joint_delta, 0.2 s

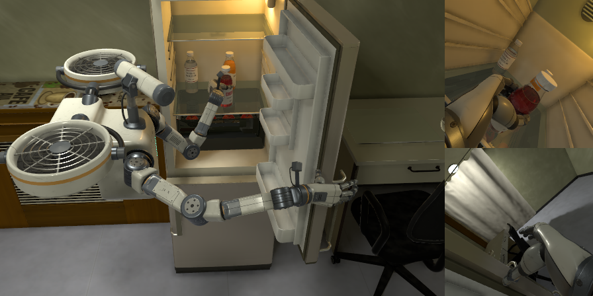R joints 83 45 -54 46 -70 37 -140, 701 -298 1192, 53 83 -18, 84 -53 0, 96, tips 15 -12 123, 21 106 124, 4 106 125, -13 107 122, -28 104 102. L joints 33 12 22 116 121 85 -75, 400 531 1120, 66 71 -27, 73 -68 1, 52, tips 15 -13 124, 21 -79 125, 4 -81 125, -12 -81 122, -27 -78 109. Torso joints 552. Camera 294 -1293 2011, 4 82 -57, 100 -5 0

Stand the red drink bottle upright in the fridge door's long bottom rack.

R500501500501500500500500t500500500i500500500r500500500 L470498383578476606505485t504468493i500516497m500510498r501504499l500500500
